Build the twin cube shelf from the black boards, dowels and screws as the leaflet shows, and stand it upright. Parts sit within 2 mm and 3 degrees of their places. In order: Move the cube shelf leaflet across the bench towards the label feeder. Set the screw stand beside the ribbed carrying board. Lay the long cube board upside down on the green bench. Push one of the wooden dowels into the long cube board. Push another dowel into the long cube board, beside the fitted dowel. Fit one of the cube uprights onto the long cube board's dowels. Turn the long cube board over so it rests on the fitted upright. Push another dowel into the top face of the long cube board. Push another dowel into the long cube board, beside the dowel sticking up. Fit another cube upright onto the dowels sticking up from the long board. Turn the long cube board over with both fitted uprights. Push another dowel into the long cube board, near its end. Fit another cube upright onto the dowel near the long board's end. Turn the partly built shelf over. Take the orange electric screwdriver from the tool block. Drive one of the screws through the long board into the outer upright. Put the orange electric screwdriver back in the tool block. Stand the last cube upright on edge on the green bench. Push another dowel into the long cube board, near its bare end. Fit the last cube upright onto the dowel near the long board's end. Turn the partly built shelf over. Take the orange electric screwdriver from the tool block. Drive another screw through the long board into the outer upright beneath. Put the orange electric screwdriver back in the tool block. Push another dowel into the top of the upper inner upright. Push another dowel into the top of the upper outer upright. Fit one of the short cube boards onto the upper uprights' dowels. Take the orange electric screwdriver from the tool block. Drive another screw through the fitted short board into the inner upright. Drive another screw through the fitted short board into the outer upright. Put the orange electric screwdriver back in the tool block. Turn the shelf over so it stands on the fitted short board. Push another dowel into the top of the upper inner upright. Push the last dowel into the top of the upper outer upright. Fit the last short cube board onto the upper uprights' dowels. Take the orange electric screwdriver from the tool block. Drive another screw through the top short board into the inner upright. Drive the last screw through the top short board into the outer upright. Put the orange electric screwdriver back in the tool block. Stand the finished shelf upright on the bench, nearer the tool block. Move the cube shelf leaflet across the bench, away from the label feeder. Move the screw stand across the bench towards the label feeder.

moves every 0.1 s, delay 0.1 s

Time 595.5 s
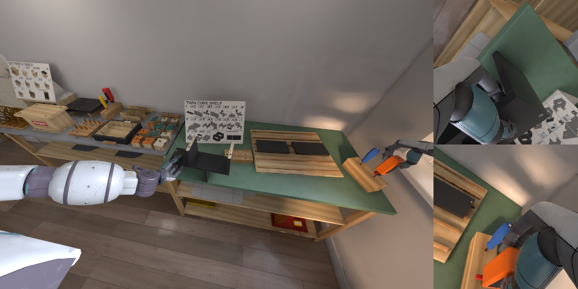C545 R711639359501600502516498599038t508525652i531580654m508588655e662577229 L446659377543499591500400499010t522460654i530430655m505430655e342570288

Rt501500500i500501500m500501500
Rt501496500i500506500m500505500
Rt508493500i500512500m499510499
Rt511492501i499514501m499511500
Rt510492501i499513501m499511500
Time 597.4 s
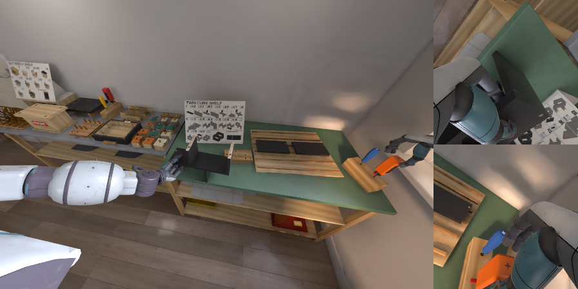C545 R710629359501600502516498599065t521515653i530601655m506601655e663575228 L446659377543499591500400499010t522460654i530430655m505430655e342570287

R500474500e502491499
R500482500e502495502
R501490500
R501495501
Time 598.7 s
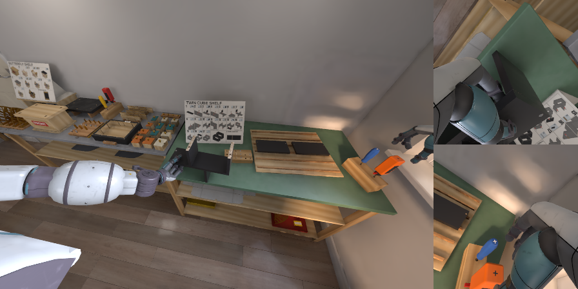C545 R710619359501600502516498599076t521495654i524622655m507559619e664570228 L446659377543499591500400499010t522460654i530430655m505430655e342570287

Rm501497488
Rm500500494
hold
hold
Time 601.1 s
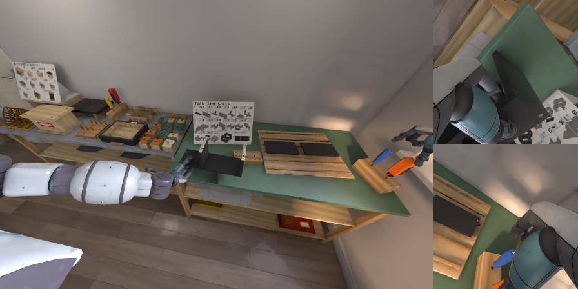C545 R710619359501600502516498599085t522486652i522629653m508555593e664570228 L462659374542499591500400499010t521460654i530430655m505430655e350577296

L516500497 B500517500
L517500497e512505513 B500517500
L517500497e512505513 B500518500
L517500497 B500518499
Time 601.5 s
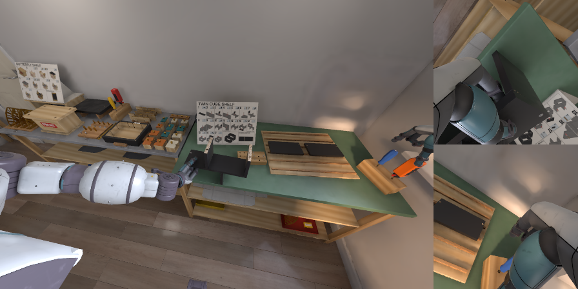C545 R710619359501600502516498599085t522486652i522629653m508555593e664570228 L468659373542499591500400499010t521460654i530430655m505430655e354580300

L517500497 B500518499
L517500497 B500518500
L518500497 B500518500
L518500497 B500518500
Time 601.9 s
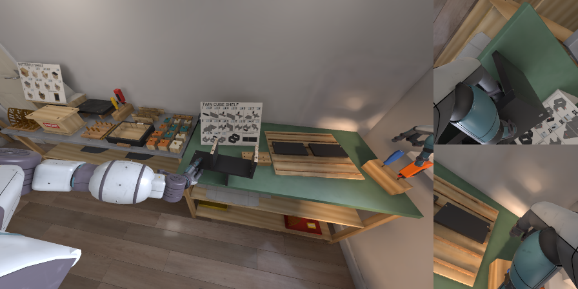C545 R710619359501600502516498599085t522486652i522629653m508555593e664570227 L475658371542499591500400499010t521460654i530430655m505430655e358582304

L518500497 B500518499
L518500497 B500519500
L518500497 B500519500
L517500497500499501500 B500518500
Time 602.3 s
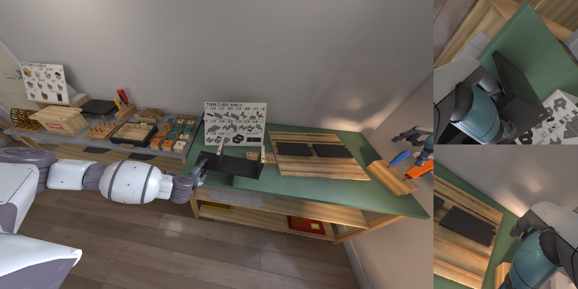C545 R710619359501600502516498599085t522486652i522629653m508555593e663570228 L484658370542499591500400499010t521460654i530430655m505430655e364587309

L517500497 B500517499
L517500497 B500517499
L517500497 B500518500
L516500497 B500517500
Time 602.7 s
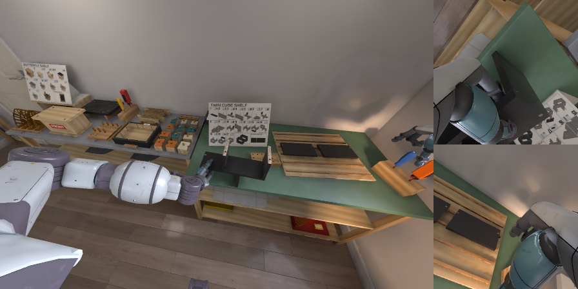C545 R710619359501600502516498599085t522486652i522629653m508555593e663570228 L490658369542499591501400499010t521460654i530430655m505430655e370590313

L516500497 B500517500
L515500497e513503508 B500516499
L515500497e513503508 B500516500
L514500497 B500515500
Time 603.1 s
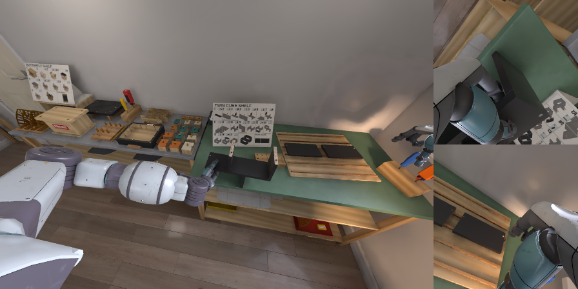C545 R710619359501600502516498599085t522486652i522629653m508555593e664570228 L497659368542499591500400499010t521460654i530430655m505430655e375592315

L514500497 B500514500
L513500497 B500513499
L512500497 B500513500
L512500497 B500513500
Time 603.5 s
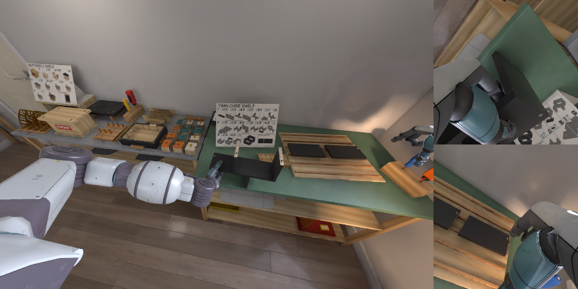C545 R710619359501600502516498599085t522486652i522629653m508555593e664570228 L502659367542500591500400499010t521460654i530430655m505430655e380594318

L511500498 B500512500
L510500499 B500511499
L509500499 B500510500
L508500499 B501509500
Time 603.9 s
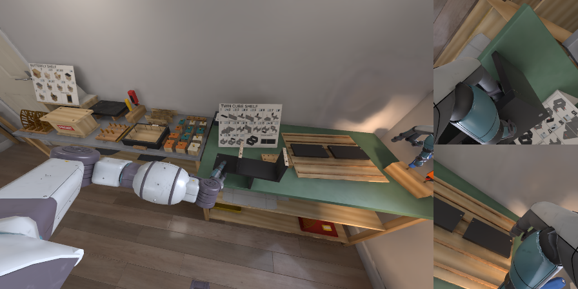C545 R710619359501600502516498599085t522486652i522629653m508555593e664570228 L507659366542499591500400499010t521460654i530430655m505430655e384596319

L508500499 B501508500
L507500499 B500507500
L506500499 B500506500
L505500499 B500505500
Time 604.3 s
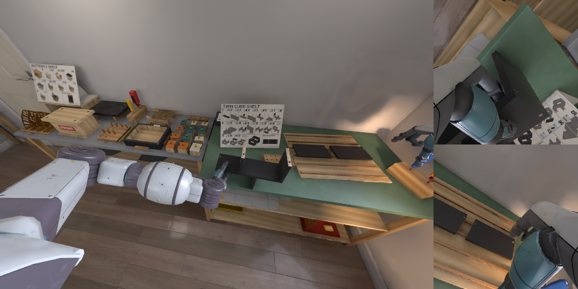C545 R710620359501600502516498599085t522486652i522629653m508555593e664570228 L510659365542499591500400499010t521460654i530430655m505430655e387598320

L504500499 B500504499
L503500499 B500504500
L503500499
hold
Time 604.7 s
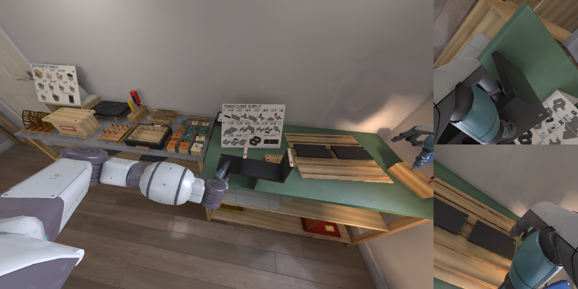C545 R710619359501600502516498599085t522486652i522629653m508555593e664570228 L512659365542499591500400499010t521460654i530430655m505430655e388598321

hold
hold
R495502501500499500500t499507502i499498501 L501500500
R488504503500498500500t499510501i499494501 L502499500
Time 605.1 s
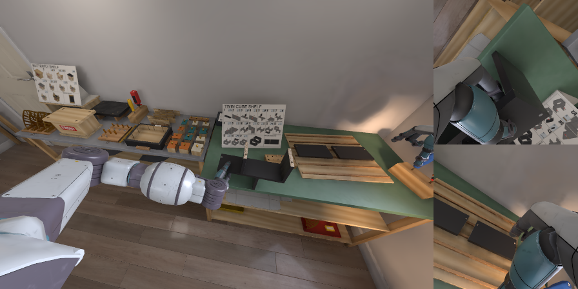C545 R710620359501600502516498599085t522487652i522629653m508555593e664570228 L512659365542499591501400499010t521460654i530430655m505430655e389598321

R478509506500496500500t500513501i500491501
R469512508500494500500t500511500i500490501
R460516510501492500500t500509500i500490501
R455518511501491500500t500509500i500490500
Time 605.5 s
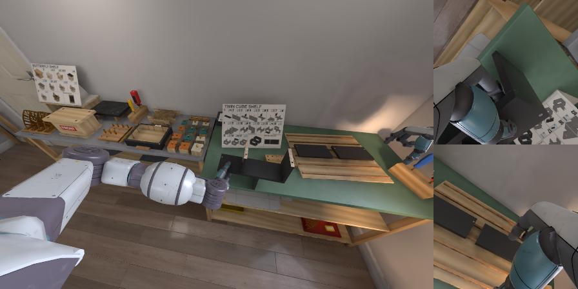C545 R702623361501600502511498599067t521500654i522619654m508555593e664571227 L512659365542500591500400499010t521460654i530430655m505430655e389599321

R453519512500490501500t500510499i500489500
R452519512500490501500t501510494i500489497
R451519513501490501500t501510489i500490492
R452519512501491501500t502510484i502490486e496510507
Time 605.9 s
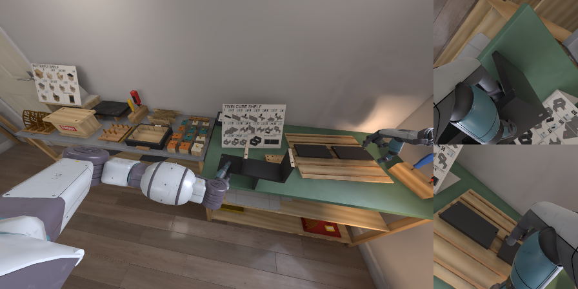C545 R681631367501600503496497600045t522514651i522604653m508555593e662577228 L512659365542499591500400499010t521460654i530430655m505430655e389599321

R452519512500491501500i503491484e495510509
R452518512500490501500t502507490i503491488
R452520512500490501500t501508495i502491494
R453520512501491500500t500510497i501490499
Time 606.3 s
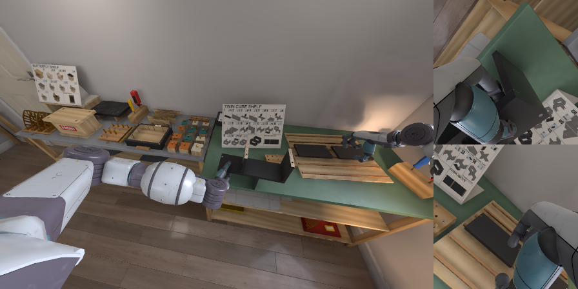C545 R663638371500600504484496599031t524523636i524592637m508555593e661580232 L513659365542499591500400499010t521460654i530430655m505430655e389599322

R452519512501491500500t500509499i501490500
R452519512501490501500i501489500
R452518512500490501500t500504500i501495500
R452519512500491500500t500506500i501495500
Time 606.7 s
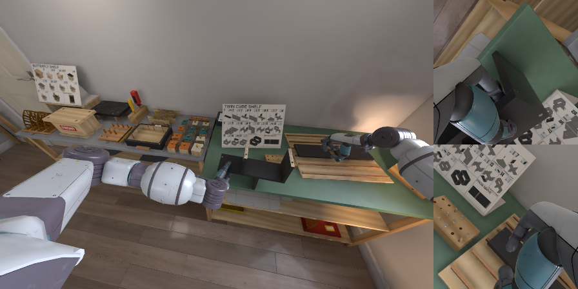C545 R641647377499600505469495595012t524534633i526578635m508555593e656590239 L513659365542499591500400499010t521460654i530430655m505430655e389599322

R452519512500491500500i500499500e489515518 L500500500
R452519512501490501500t500501498i501493497m500500499
R453518512501490501500t500497500i500499500m500500501
R452518512501491500500t499500500m500500501
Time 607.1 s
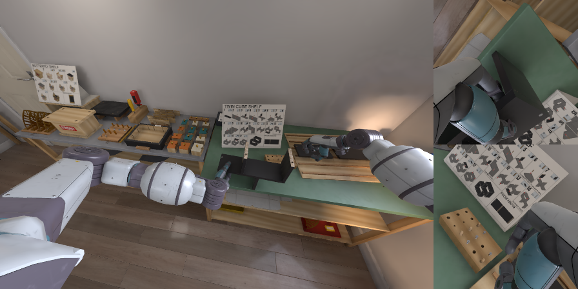C545 R624653381498600505458495591006t524539633i527575635m508555592e652594244 L512659365542500591500400499010t521460654i530430655m505430655e389599321

R453519512500491500500t500503501 Lt501485496m500507497
R455521511500491500500t500505500
R463524509501493501500t501507497i501493497m500500498
R473526507501495500500t500502500i500501500m501500500
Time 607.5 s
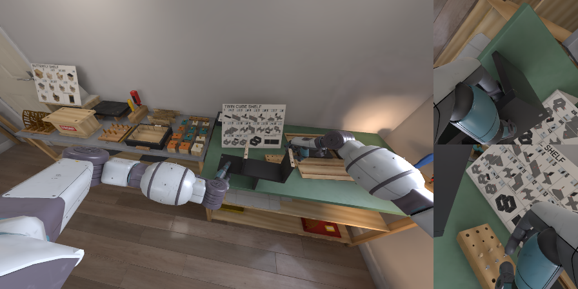C545 R604661386498600505447495584005t524540633i527575635m508555593e645602253 L512658365542500591501400499010t521460654i530430655m505430655e389599321

R484525503500497500500
R492520502500498500500i499504502m500500501
R498513500
R499507500
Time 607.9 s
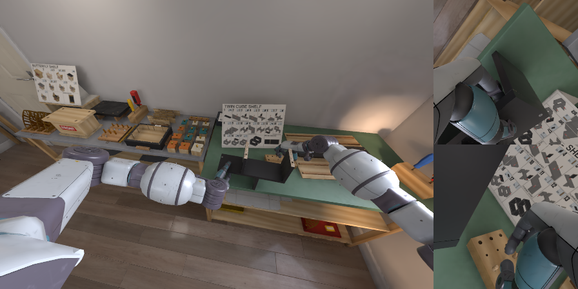C545 R596671388497600505442495582003t524542633i527575635m509555593e640607256 L512658365542500591501400499010t521460654i530430655m505430655e389599321

hold
hold
hold
R501503500
R501506500
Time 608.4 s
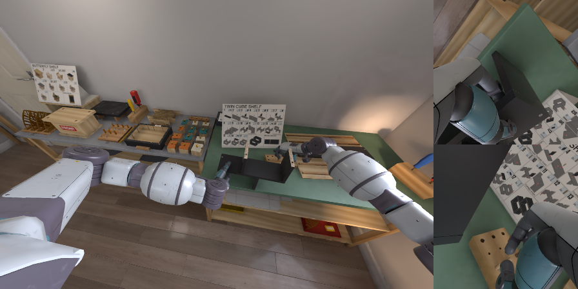C545 R596673388497600505442494581003t524542633i526575636m508555593e639608256 L512658365542499591501400499010t521460654i530430655m505430655e389599321

R500510501e499501501
R500513501e498502501
R500514501e497504500
R500514500e496505499
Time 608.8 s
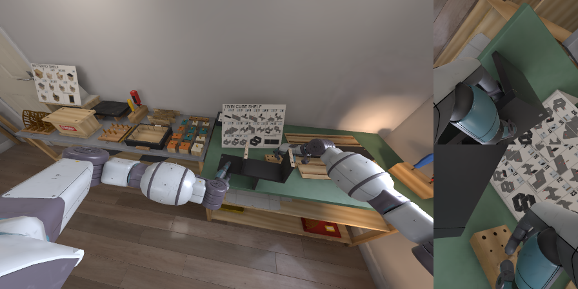C545 R596676388497600505442494581003t524542633i526575636m508555593e639609257 L512658365542500591501400499010t521460654i530430655m505430655e389599321

R500511500e497504499
R500507500e498502499
R500504500
R500502500
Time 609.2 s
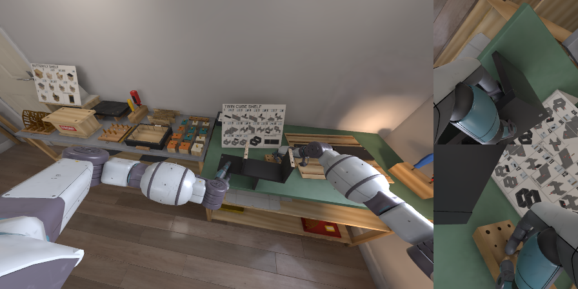C545 R596681388497600505442494581003t524542633i526575636m508555593e637610257 L512658365542500591501400499010t521460654i530430655m505430655e389599321

hold
hold
hold
Rt500502500i500499500
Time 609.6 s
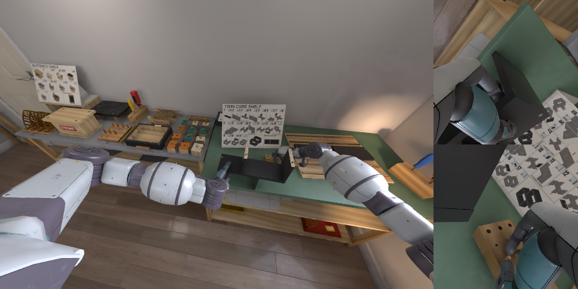C545 R596681389497600505442494581003t524542633i526575636m508555593e637611257 L512659365542500591501400499010t521460654i530430655m505430655e389599321

Rt500505500i501495500
Rt500506500
Ri501495500
Rt500499500i500499500
